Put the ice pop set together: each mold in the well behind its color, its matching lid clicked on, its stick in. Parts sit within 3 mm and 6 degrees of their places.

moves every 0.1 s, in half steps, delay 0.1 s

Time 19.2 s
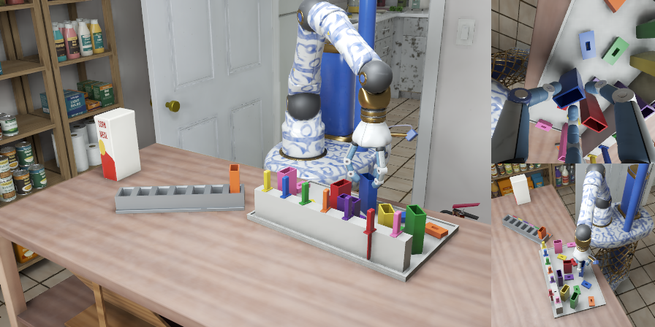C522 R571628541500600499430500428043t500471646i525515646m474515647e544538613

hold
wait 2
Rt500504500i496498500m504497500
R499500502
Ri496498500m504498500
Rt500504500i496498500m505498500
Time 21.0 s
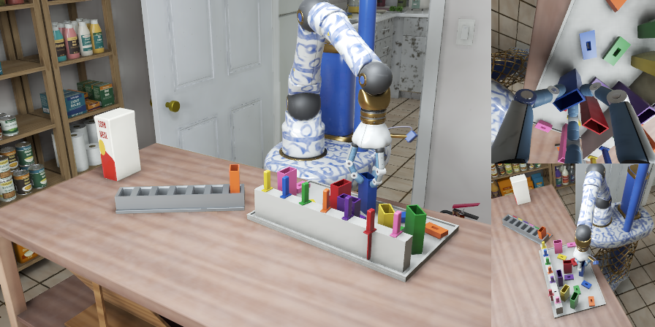C522 R571628541500600499430500428026t500478646i518510646m483510646e544538613

R500486500
R500462500
R500434500
R500408500
R494394501
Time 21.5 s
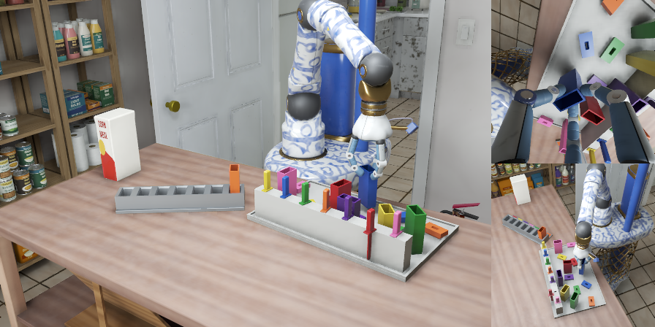C522 R571621541500600499431500428026t500478646i518510646m483510646e544537615

R483390504501502498500
R457408508501504498500
R424438516502508501500
R399466522502510501500
R390486525502510501500
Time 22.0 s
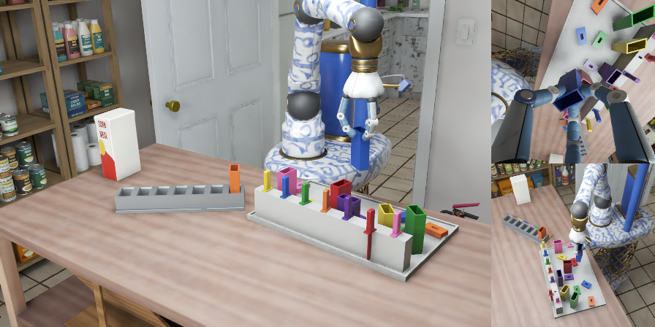C522 R562597543501600499428500430026t500478646i518510646m483510646e541534622

R387496526503510499500
R387500526503510499500
R385500525502512501500
R387498526502512501500
R387498526502510501500
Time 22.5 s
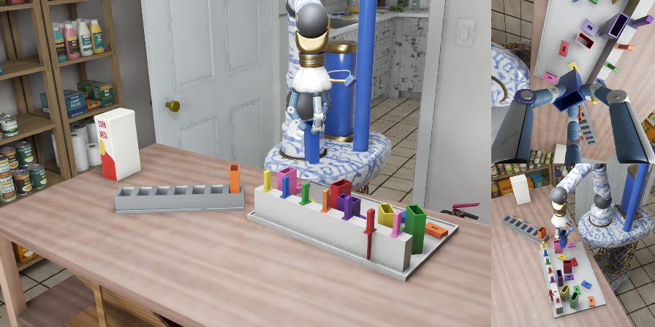C522 R533595549502600500422501437026t500478646i518510646m483510646e536531630

R387498526502510501500
R388500524502510501500
R388498524501510503500
R388498524501510503500
R389500527502512501500
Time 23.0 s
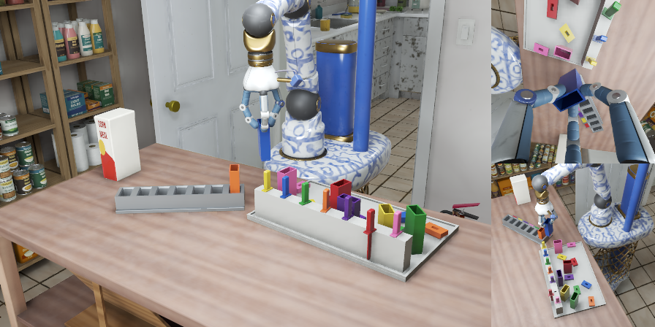C522 R503595555501600501417502445026t500478646i518510646m483510646e530531631

R392512524502512501500
R399532522502510501500
R423558518502506501500
R455582512501504503500
R484584507
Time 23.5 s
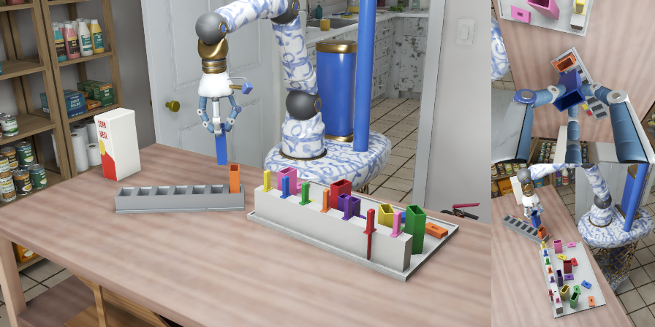C522 R477601561502600502412502452026t500478646i518510646m483510646e522534627

R499568502
R500542500m511492494
hold
hold
hold
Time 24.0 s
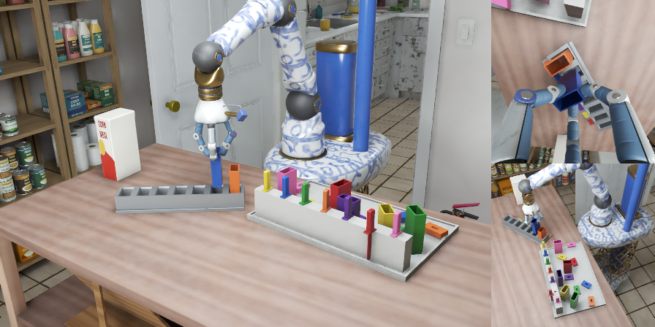C522 R475616562501600502412501453026t500478646i518510646m482510646e520535625

R501500498
hold
Rt500510496i489493495m512492494
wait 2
R497506501497500501500
R496512500496500502500
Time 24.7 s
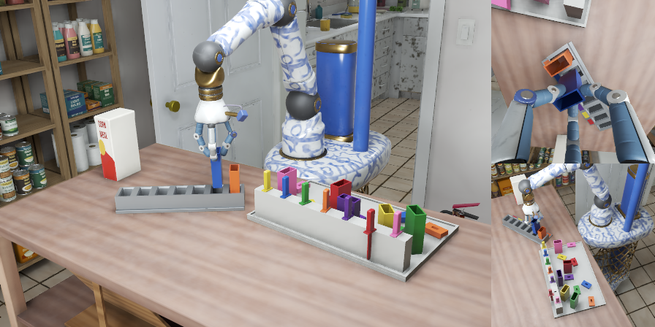C522 R475616562500600502412501453026t500478646i518510646m482510646e520535625

R497518498
R498522499
R500534500
R502544501
R500544500
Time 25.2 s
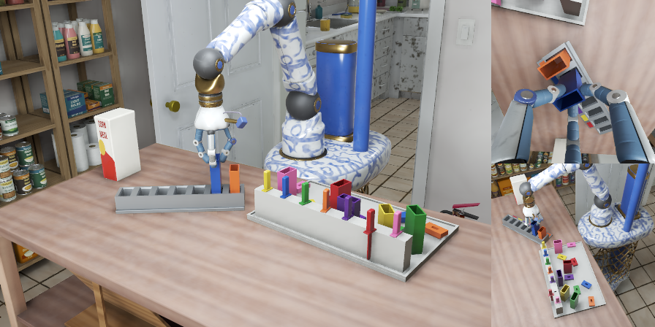C522 R474622561499600500412500453026t500478646i518510646m482510646e519536624

R500534500
R500518500
hold
hold
Rt500507497i492494496m509494496
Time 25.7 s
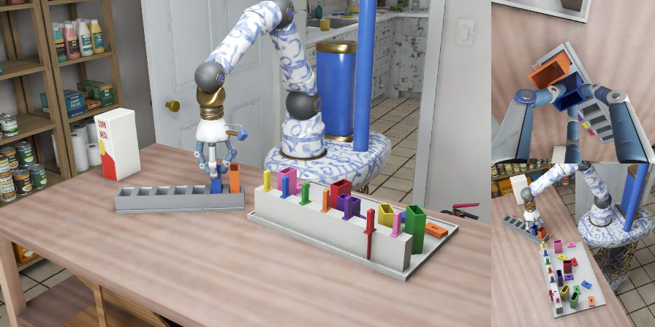C522 R474629561499600500412500453026t500478646i518510646m482510646e518537622

Rt500503499i497498499m503498499
Rt500499500i501500500m499500500
Rt500499500i501501500m499501500
Rt500498500i502501500m499501500
Rt500498500i502501500m498501500
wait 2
Ri502501500m498501500
Rt500499500
R500496500m498502500
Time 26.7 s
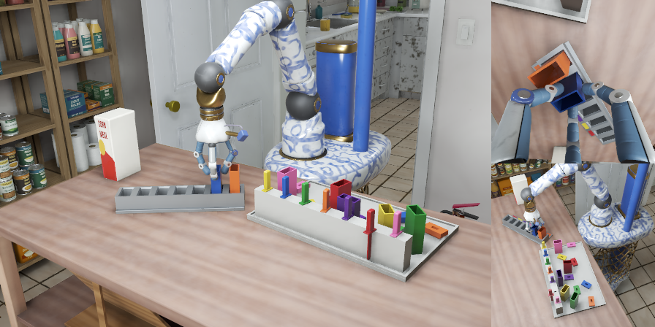C522 R474629561499600500412500453033t500475646i521512646m479512646e518537622

R500478500t500499501i502501501
R504456498498502499500
R522438488498506499500
R547434475498510499500
R573448459498516499500
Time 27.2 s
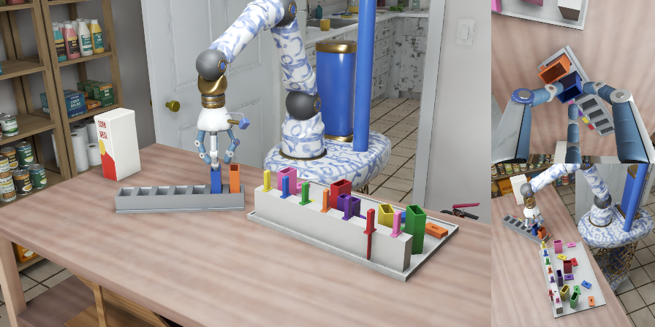C522 R477619560500600499410500456037t500474647i523513647m477514646e520535624

R591466449497522498500
R599482444494524498500
R600490442494524498500
R602494443495524497500
R602496443495522497500
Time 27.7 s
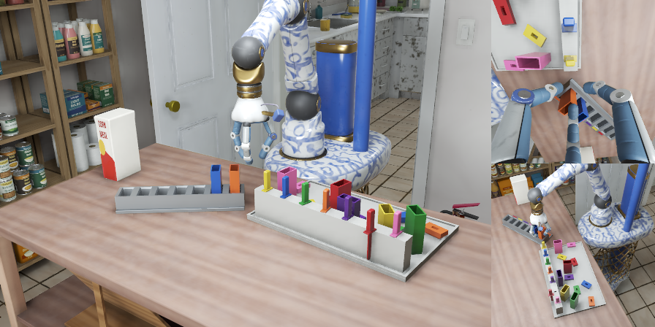C522 R499613548500600496404499472037t500474647i523513647m477514646e528534624

R602496443495522497500
R602496443495524497500
R602496443493524496500
R602496443493524496500
R602496443494524494500
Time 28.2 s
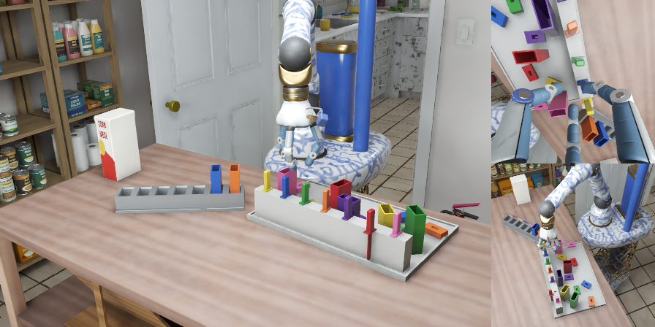C522 R525611533502600492400501493037t500474647i523513647m477514646e534536617

R602496443496524495500
R600496442495524497500
R603496442493522496500
R602498443494522494500
R602498443494524494500
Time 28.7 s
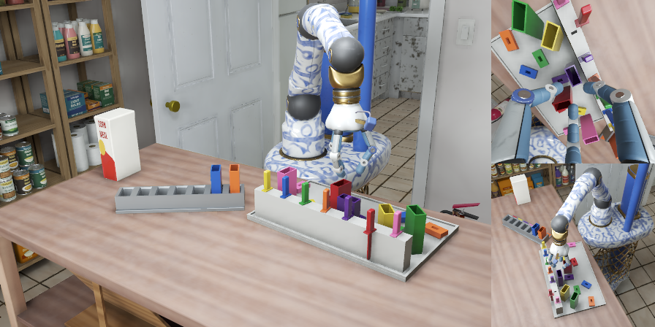C522 R555610516504599487401506516037t500474647i523513647m477514646e542542606

R600502442496524495500
R600508442496522495500
R595524446499520497500
R584538453501518498500
R554546470503512499500
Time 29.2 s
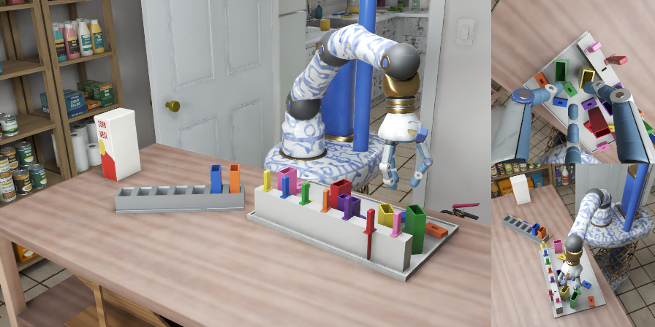C522 R580613502504599485407509535037t500474647i523513647m477514646e555558591

R523542486504506500500
R505524496
hold
hold
hold
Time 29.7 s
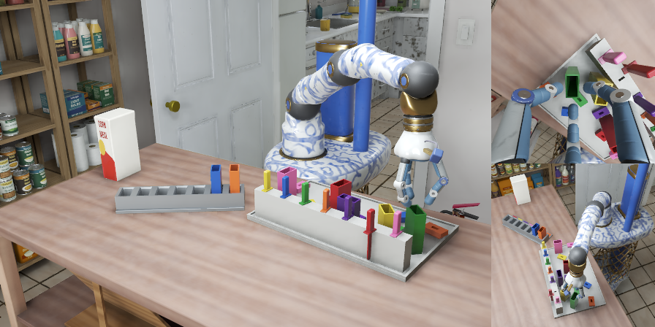C522 R585620499503599488409508540037t500474647i523513647m477514646e561569584

hold
R501508503503500499500t500497500i502501500m498501500
R502518504507500500500i503502500m497501500
R502524504507500500500t500497500
R502526501
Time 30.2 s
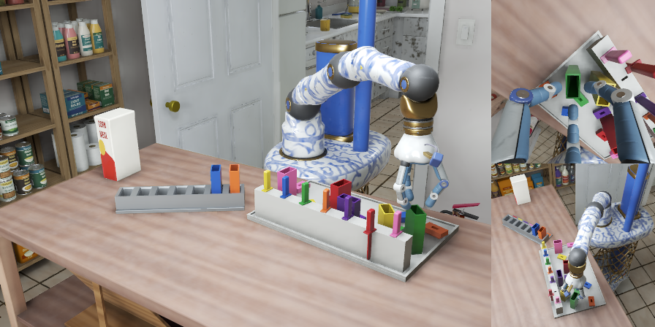C522 R586622500503599490409507540040t500472647i524514647m476514646e561571583

R499526502503500499500
R499522502
R500514500
hold
hold
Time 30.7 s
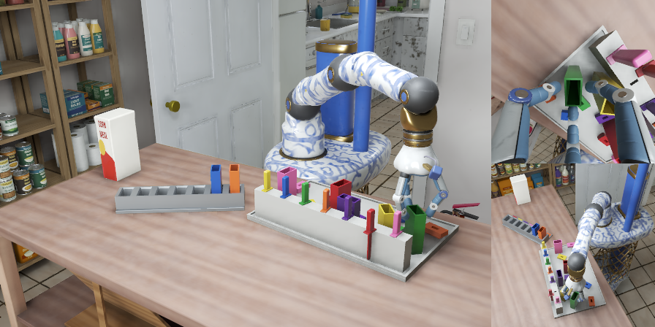C522 R586628500504600492409506540044t500470647i526515647m474515646e561572582

hold
Rt500503500i497498500m502499500
Rt500506500i495497500m504498500
hold
Rt500506500i495497500m504498500
Rt500506500i495497500m504498500
Rt500506500i495497500m504498500
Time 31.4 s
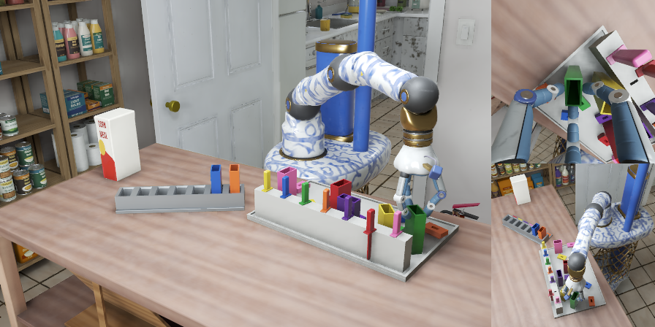C522 R586628500504600492409507540032t500477647i521512647m478512646e561572582

Rt500501499i499500499m504498500
Rm504498500
Rt500499499i500499499m502499500
Rt500507498i493495497m504498498
Rt500511497i488493495m507496496
Ri488493495m508495496
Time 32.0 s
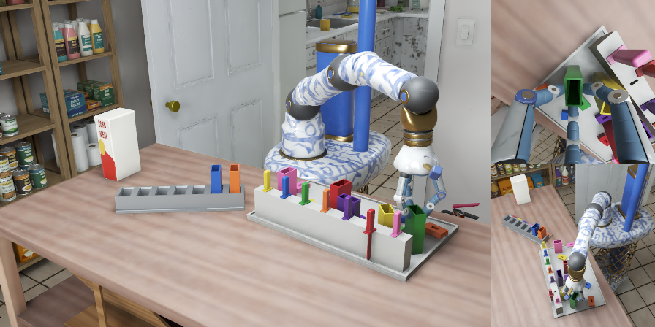C522 R586628500504600492409507540028t500478646i520512647m482510647e561572582

hold
Ri489492495m508495496
hold
hold
R500474500498500499500
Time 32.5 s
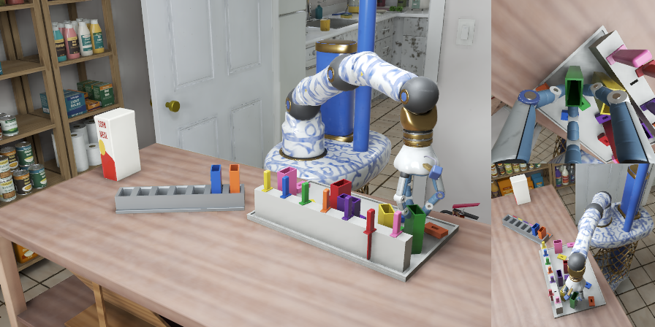C522 R586628500504600492409507540025t500481647i518512646m482510646e561572582

R500446500494500498500
R499418502488500497500i490491495
R498400503482500495500
R490390508480502494500
R477394514483502494500
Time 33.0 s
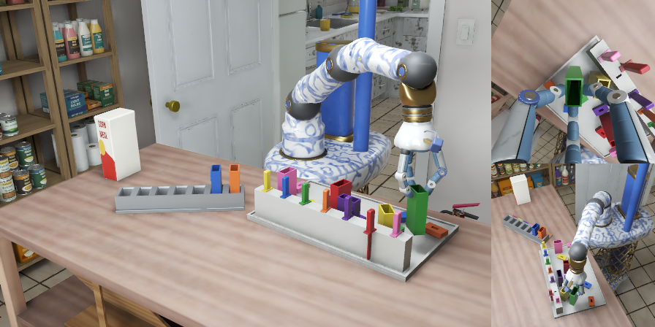C522 R586613500506599484409512539025t500480647i519512646m483510646e560565587

R447420528489502495500
R420450542e445422565
R403472552501502498500e442432565
R399486555504502500500t500510496i489491495m509495496e450446561
R399494555506502502500t500511495i487490494m511495495
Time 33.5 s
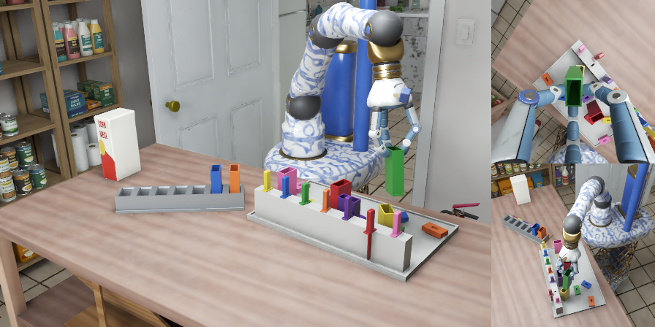C522 R571595508509596475410518539025t500480647i519511646m483510646e549546602

R399494555506502502500t500512494i486489493m512494494
R398494554506502502500t500512495
R398494554506504502500
R398496554506504502500
R399494555506502502500
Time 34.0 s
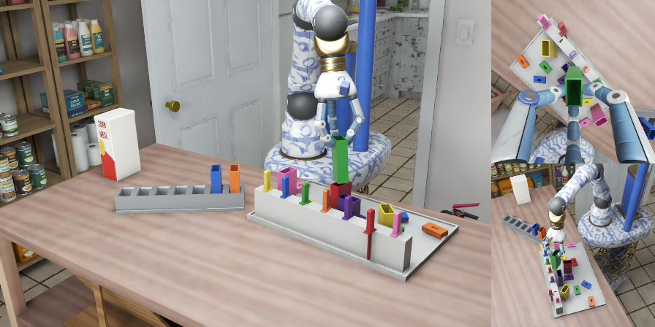C522 R545594522507598479411516542025t500481647i519511647m483510645e539536616

R399494555506502502500
R399494555506502502500
R399494555506502502500
R399494555508502503500
R399494555t500510495i487490493m509494495
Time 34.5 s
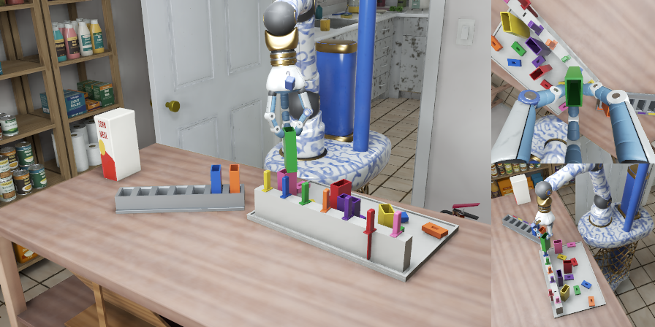C522 R521593535506598483411513544025t500481647i519511647m483510645e533533625

R399494555505502503500t500512495i486489493m511493495
R400494553505504503500t500510496i488490494m509494496
R400496553506504502500t500508496i490491495m507496497
R399496552506502502500
R399496555506502502500
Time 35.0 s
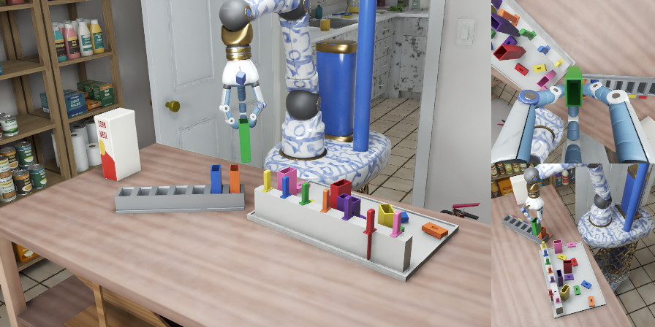C522 R492591550504599488412510547025t500481647i519511647m483510646e528532629

R399498555506502502500t500510496m507495496
R403508552505502503500
R418538543505502503500
R442570532
R468592517502502501500i488491494m508495496
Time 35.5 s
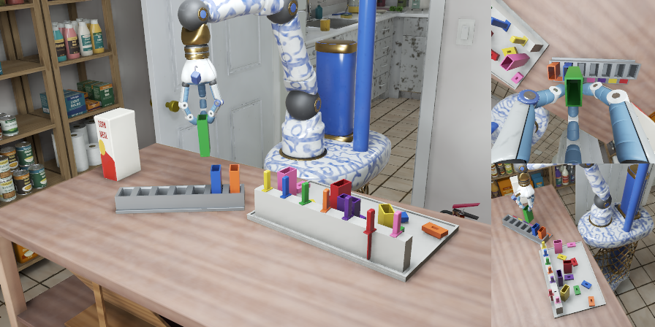C522 R467594564503600492413506549025t500480646i519511647m483510645e521534627

R489598507t501511496i487490494m509494496
R499580502t501512495i486489493m511493495
R503554499t501512495
R502526501t501512495
R502508501t501509496i490492495m506496497
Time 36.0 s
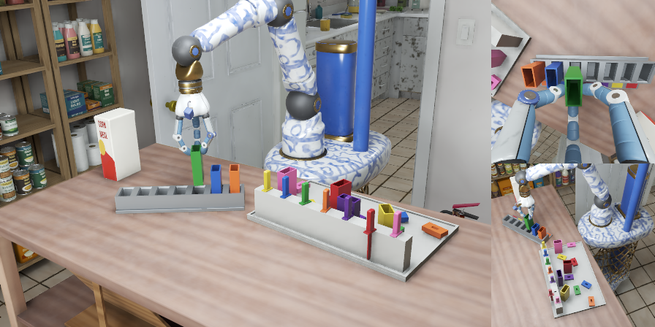C522 R462615566503600493413506549024t500480647i519511647m483510645e518536625

Rt501509496
Rt501509496
Rt501509496
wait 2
R498502499497500501500
R497506501496502502500
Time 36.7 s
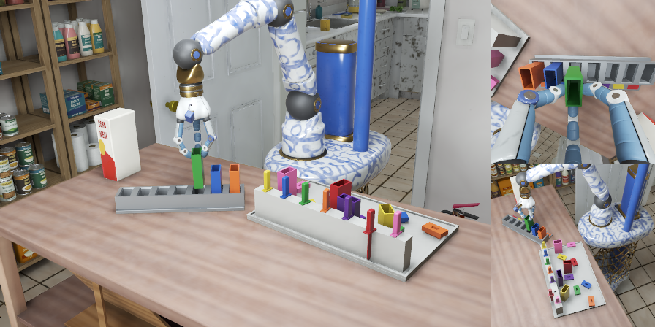C522 R463616566502600493413506549025t500480647i519511647m483510646e518535625

R499506502496504502500
R499506502496502502500
R500512500497502501500
R500520500
R500534500
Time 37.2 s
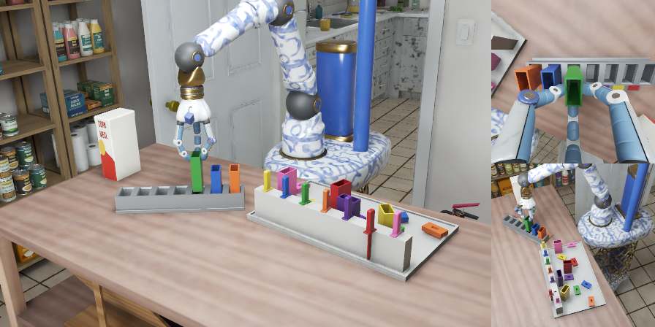C522 R462619566501599489414506551025t500480647i519511647m483510646e519535626

R500544500
R500544500
R499534502t501510496i489491495m505496498
R499518502
hold
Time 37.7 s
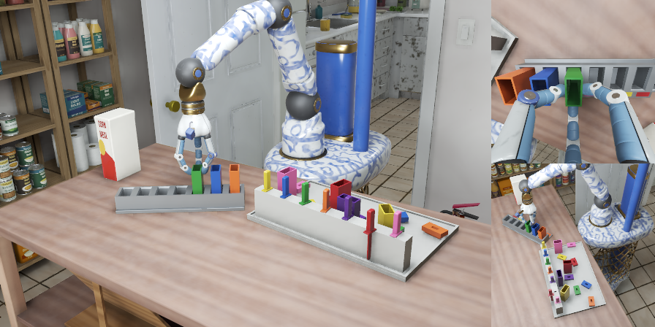C522 R462628566501599489414506551025t500480647i519511647m483510646e517536624

R500502500t501510496i489491494m507496497
R500502500t501511495i487490493m508495496
Rt501508496i490492495m506496497
Rt500503499i497497499m502499499
Rt500499500i501500500m499500500
Rt500499500i501501500m499501500
Rt500498500i502501500m498501500
Rt500498500i502501500m497501500
Rt500495500i504502500m495503500
Rt500495500m497502501
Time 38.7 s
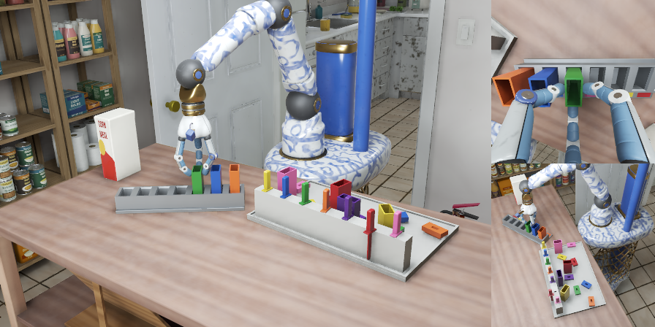C522 R462629566501599489414506551031t500477647i521513647m480511646e517536624

Rt500497500i502501500m498502501
Rm499501501
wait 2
R500496500
R500478500
R506458499500498500500
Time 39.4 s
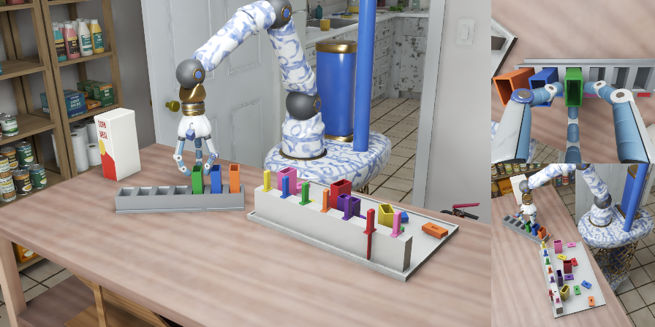C522 R462628566501599489414506551038t500473647i524514647m477513647e517536624

R535450494502494501500
R567454488503490502500
R594466481504488500500
R607478480507486500500
R611486478507486500500
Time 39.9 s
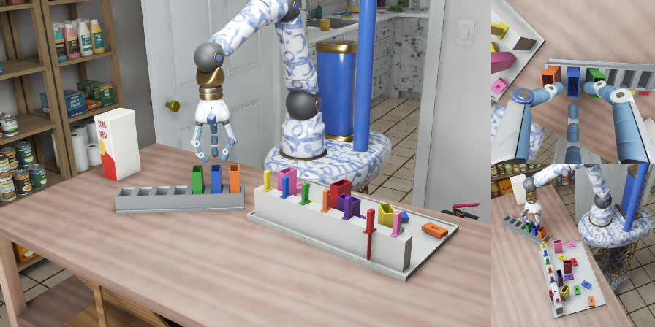C522 R477618563500600492411504545038t500473647i524514647m477513647e524533629

R612490476506486502500
R614492477506484502500
R613496479507484500500
R608502478506486499500
R598510479506488499500
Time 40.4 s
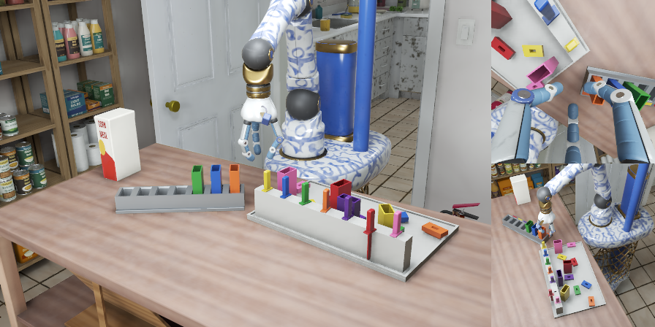C522 R507616558499600498405500532038t500473647i524514647m477513647e533530632

R571520485504490498500
R540526492
R515520498501498498500
hold
hold
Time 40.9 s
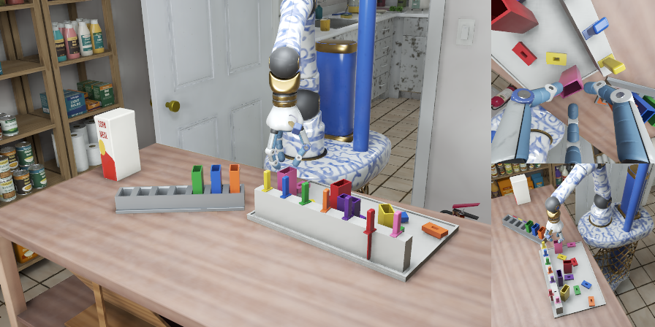C522 R520620555500600500404500527038t500473647i524514647m477513647e535531630

hold
hold
R500516500t500497500i502501500m497502500
R499534502497500501500
R499540502
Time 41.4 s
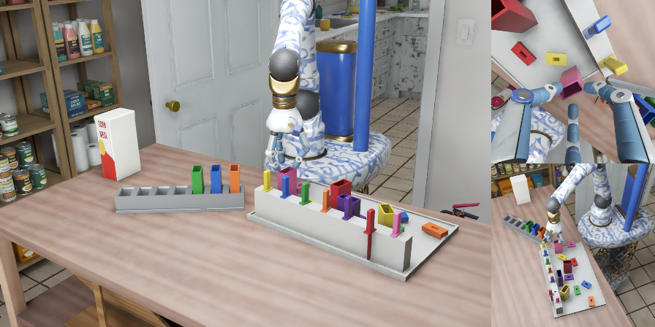C522 R520621555500600500404500527038t500473647i524514647m477513647e535531630

R499534502
R500520500
R500508500
hold
hold
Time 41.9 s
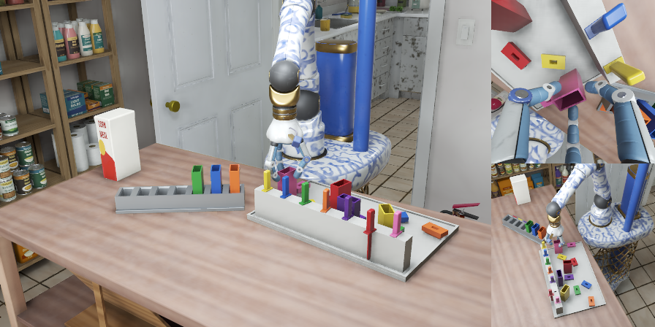C522 R519629555500600499404500527043t500470647i526515647m474515647e535532628

Rt500503500i497498500m503498500
Rt500506500i495497500m505497500
hold
Rt500505500i495497500m505497500
Rt500505500i495497500m505497500
Rt500505500i495497500m505497500
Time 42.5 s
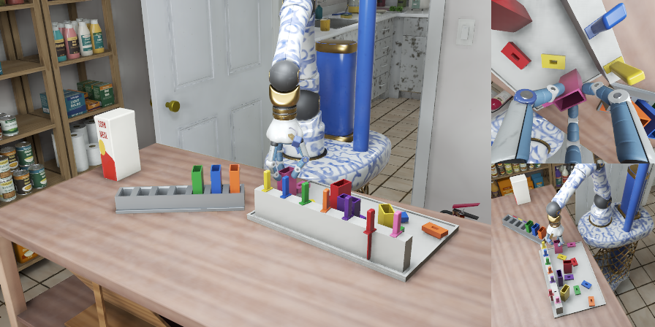C522 R519629555500600499404500527031t500477647i520512647m479512647e535532628

Rt500501499i498499499m501499499
Rt500505498i493496497m506496497
Rt500509496i488493493m511493494
Rt500512495i485491492m515492493
hold
